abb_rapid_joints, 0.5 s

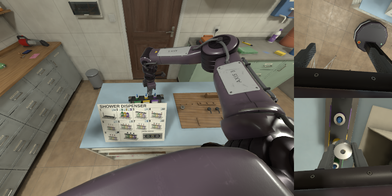R joints 100 25 -120 72 -68 17 -132, 578 -183 210, -1 0 -100, -100 0 1, 34. L joints 17 137 -17 112 -76 43 103, 326 484 457, 0 0 -100, 0 -100 0, 110. Torso joints 908. Base. Head -17 52. Camera 128 -21 752, 59 -19 -79, -30 -95 0
T_ROB_R: MoveAbsJ [100.2,24.6,-119.9,72.3,-68.3,16.6,-131.9], vmax, fine, tool0;
T_ROB_R: g_MoveTo 33.8;
T_ROB_L: MoveAbsJ [16.8,136.9,-17.1,111.7,-75.6,42.9,103.0], vmax, fine, tool0;
T_ROB_L: g_MoveTo 110.0;
Set_torso [908.4];
Set_base [0.0,0.0,0.0];
Set_head [-17.4,51.9];

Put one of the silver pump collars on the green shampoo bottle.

T_ROB_R: MoveAbsJ [97.6,6.6,-123.9,54.9,-65.6,24.8,-149.4], vmax, fine, tool0;
T_ROB_R: g_MoveTo 0.0;
T_ROB_L: MoveAbsJ [17.0,137.0,-16.9,112.1,-75.7,42.9,103.3], vmax, fine, tool0;
Set_base [0.0,-0.2,0.0];
Set_head [-17.3,51.9];
